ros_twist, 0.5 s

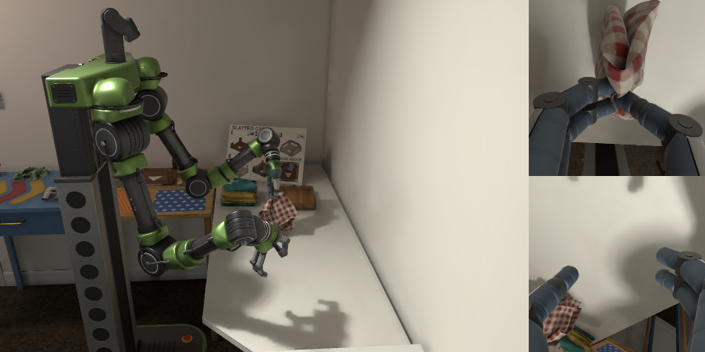R 509 -314 173, 17 34 -93, -78 -54 -34, 75, tips 0 -46 146, 12 45 147, -12 45 147. L 548 148 171, 3 -14 -99, 15 -98 15, 0, tips 0 6 142, 12 -6 144, -12 -7 144. Base. Camera 427 -1431 914, 5 92 -38, 100 -5 0

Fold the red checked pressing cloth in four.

right_twist: {linear: {x: 0.000, y: 0.000, z: 0.000}, angular: {x: 0.00, y: 0.00, z: 0.00}}
right_gripper: {position: 0.075}
right_thumb: {thumb_x: 0.000, thumb_y: 0.000, thumb_z: 0.000}
right_index: {index_x: 0.000, index_y: 0.000, index_z: 0.000}
right_middle: {middle_x: 0.000, middle_y: 0.000, middle_z: 0.000}
left_twist: {linear: {x: 0.052, y: 0.079, z: 0.052}, angular: {x: 0.00, y: -0.01, z: 0.41}}
left_gripper: {position: 0.000}
left_thumb: {thumb_x: 0.000, thumb_y: 0.000, thumb_z: 0.000}
left_index: {index_x: 0.000, index_y: 0.000, index_z: 0.000}
left_middle: {middle_x: 0.000, middle_y: 0.000, middle_z: 0.000}
cmd_vel: {linear: {x: 0.000, y: 0.000}, angular: {z: 0.000}}
